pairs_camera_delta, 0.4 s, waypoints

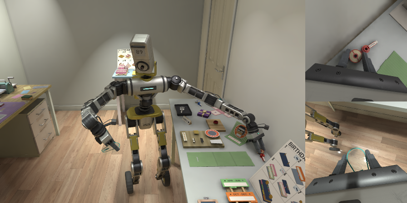R -200 235 1091, 46 67 59, 49 36 -79, 54. L 682 306 1290, 34 94 -9, -82 25 -51, 37. Base. Camera 1657, -1 -90 -43

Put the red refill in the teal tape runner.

R: position x=+0 y=+0 z=+0 grip=-6 | L: position x=+0 y=-12 z=-5 grip=-3 | base forward=+0 left=+0 turn_left=+0.0
